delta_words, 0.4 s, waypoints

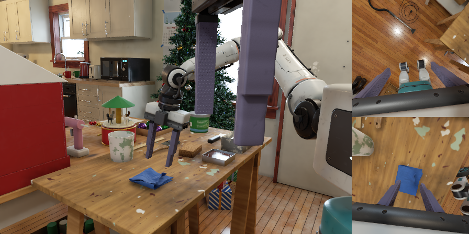R -46 294 776, -17 98 8, 88 19 -45, 62. L 52 57 288, 0 100 0, -18 0 98, 128. Camera 375, 0 20 98, 100 -2 0

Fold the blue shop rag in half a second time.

R left 1 up 2 away 1 tipnear 1 tipright 2 L right 0
